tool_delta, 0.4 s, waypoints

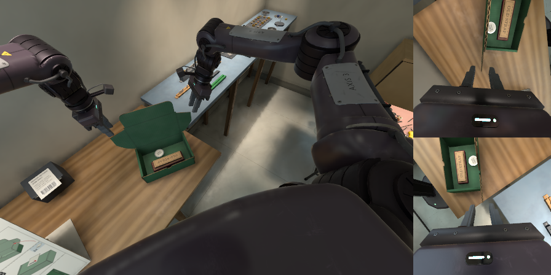R -57 476 485, -31 94 -15, -42 1 91, 32. L -359 457 347, 8 100 3, 41 -1 -91, 32. Base. Camera 695, 0 83 56, 100 0 0

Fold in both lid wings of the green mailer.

R502499500500500500500 L498501501500500500500 B500500500
